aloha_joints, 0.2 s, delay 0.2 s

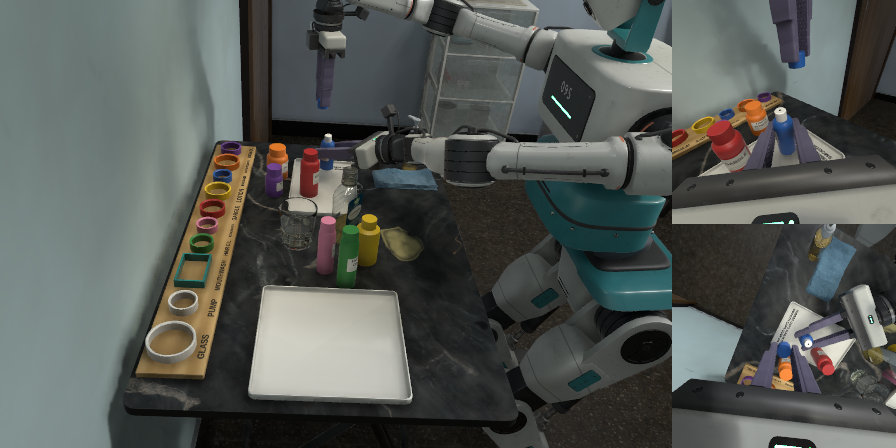R joints 96 37 -80 61 88 -104 8, 583 -308 189, 1 0 -100, -29 96 0, 25. L joints 81 -12 -114 73 4 -48 -76, 572 -257 77, 76 -55 -35, -59 -81 0, 31. Torso joints 267. Base. Camera 609 980 710, -5 -82 -56, -100 2 7
[1.418, -0.209, -1.988, 1.280, 0.075, -0.834, -1.333, 0.24, 1.684, 0.640, -1.401, 1.066, 1.531, -1.818, 0.136, 0.20, 0.267, 0.000, 0.000, 0.000]

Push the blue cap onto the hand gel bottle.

[1.351, -0.222, -2.011, 1.219, 0.003, -0.808, -1.300, 0.17, 1.684, 0.640, -1.401, 1.066, 1.531, -1.818, 0.136, 0.11, 0.267, 0.000, 0.000, 0.000]
